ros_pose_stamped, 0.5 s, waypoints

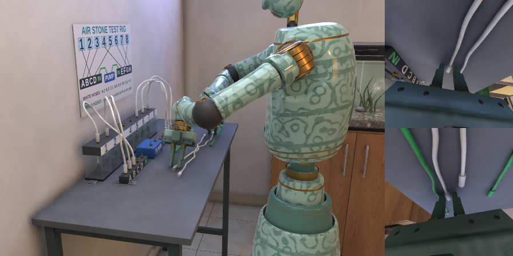R 396 -185 817, 2 -50 -87, 100 6 -1, 17. L 455 242 817, 5 49 -87, -100 10 0, 22. Base. Camera 117 1405 1304, 22 -93 -28, -97 -23 0
right_pose: {position: {x: 0.3963, y: -0.1848, z: 0.8174}, orientation: {x: 0.661, y: 0.704, z: -0.180, w: 0.186}}
right_gripper: {position: 0.0171}
left_pose: {position: {x: 0.4548, y: 0.2416, z: 0.8167}, orientation: {x: -0.649, y: 0.716, z: 0.171, w: 0.191}}
left_gripper: {position: 0.0221}
base: {forward: 0.0000, left: 0.0000, turn_left: 0.000}

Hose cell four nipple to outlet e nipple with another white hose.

right_pose: {position: {x: 0.3960, y: -0.1844, z: 0.8174}, orientation: {x: 0.664, y: 0.702, z: -0.179, w: 0.186}}
right_gripper: {position: 0.0000}
left_pose: {position: {x: 0.4546, y: 0.2417, z: 0.8166}, orientation: {x: -0.646, y: 0.719, z: 0.169, w: 0.193}}
left_gripper: {position: 0.0001}
base: {forward: 0.0000, left: -0.0007, turn_left: 0.000}
